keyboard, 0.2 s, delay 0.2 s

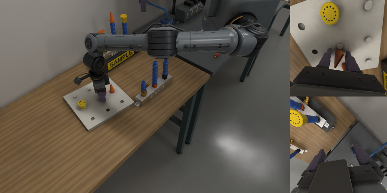R -20 547 1165, 0 100 0, -11 0 99, 94. L -212 769 702, 0 100 0, -24 0 97, 44. Base. Camera 804, -1 74 67, 100 1 0

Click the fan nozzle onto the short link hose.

L> f1 x30
